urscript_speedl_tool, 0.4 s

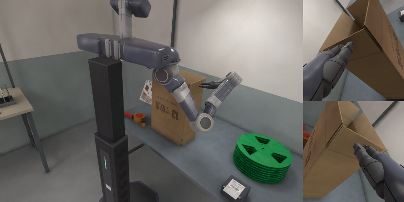R 377 520 1074, -7 97 22, -29 -23 93, 30, tips 55 104 74, 27 144 97, 4 153 102, -18 145 97, -40 122 86. L -24 519 1500, 21 98 -8, -91 22 35, 30, tips 55 -104 74, 27 -144 97, 4 -153 102, -18 -145 97, -40 -123 85. Base. Camera 996, 1 46 89, 100 -2 0

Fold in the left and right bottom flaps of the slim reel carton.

speedl(in_tool([0.041, 0.086, 0.053, 0.10, 0.01, -0.06]), a=5) # right
rq_move(176) # right
set_thumb([0.000, 0.000, 0.000]) # right
set_index([0.000, 0.000, 0.000]) # right
set_middle([0.000, 0.000, 0.000]) # right
set_ring([0.000, 0.000, 0.000]) # right
set_little([0.000, 0.000, 0.000]) # right
speedl(in_tool([0.040, -0.082, 0.051, -0.08, 0.01, 0.08]), a=5) # left
rq_move(177) # left
set_thumb([0.000, 0.000, 0.000]) # left
set_index([0.000, 0.000, 0.000]) # left
set_middle([0.000, 0.000, 0.000]) # left
set_ring([0.000, 0.000, 0.000]) # left
set_little([0.000, 0.000, 0.000]) # left
set_base([0.000, 0.000, 0.000])
